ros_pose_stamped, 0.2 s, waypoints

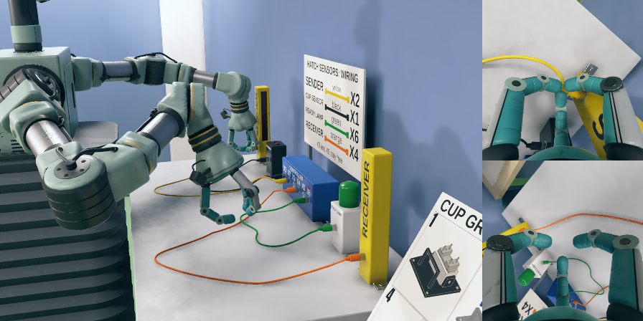R 437 -411 141, 38 -20 -90, -40 84 -36, 34, tips 0 -25 133, 21 12 132, -21 12 133. L 619 423 45, 15 16 -98, 48 85 21, 5, tips 0 11 133, 8 -5 133, -9 -8 133. Base. Camera 243 -1378 530, 19 94 -27, 98 -20 -3
right_pose: {position: {x: 0.4367, y: -0.4111, z: 0.1413}, orientation: {x: -0.238, y: 0.946, z: -0.146, w: 0.167}}
right_gripper: {position: 0.0337}
right_thumb: {thumb_x: 0.0000, thumb_y: -0.0252, thumb_z: 0.1325}
right_index: {index_x: 0.0214, index_y: 0.0123, index_z: 0.1324}
right_middle: {middle_x: -0.0215, middle_y: 0.0122, middle_z: 0.1325}
left_pose: {position: {x: 0.6191, y: 0.4230, z: 0.0449}, orientation: {x: 0.258, y: 0.960, z: 0.098, w: 0.050}}
left_gripper: {position: 0.0055}
left_thumb: {thumb_x: 0.0000, thumb_y: 0.0108, thumb_z: 0.1327}
left_index: {index_x: 0.0080, index_y: -0.0052, index_z: 0.1326}
left_middle: {middle_x: -0.0087, middle_y: -0.0080, middle_z: 0.1332}
base: {forward: 0.0000, left: 0.0000, turn_left: 0.000}

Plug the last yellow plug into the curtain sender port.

right_pose: {position: {x: 0.4362, y: -0.4113, z: 0.1414}, orientation: {x: -0.238, y: 0.946, z: -0.145, w: 0.168}}
right_gripper: {position: 0.0336}
right_thumb: {thumb_x: 0.0000, thumb_y: -0.0251, thumb_z: 0.1326}
right_index: {index_x: 0.0215, index_y: 0.0124, index_z: 0.1323}
right_middle: {middle_x: -0.0215, middle_y: 0.0124, middle_z: 0.1324}
left_pose: {position: {x: 0.6147, y: 0.4216, z: 0.0446}, orientation: {x: 0.258, y: 0.960, z: 0.097, w: 0.050}}
left_gripper: {position: 0.0024}
left_thumb: {thumb_x: 0.0000, thumb_y: 0.0092, thumb_z: 0.1313}
left_index: {index_x: 0.0072, index_y: -0.0047, index_z: 0.1320}
left_middle: {middle_x: -0.0080, middle_y: -0.0047, middle_z: 0.1318}
base: {forward: 0.0002, left: 0.0000, turn_left: 0.000}
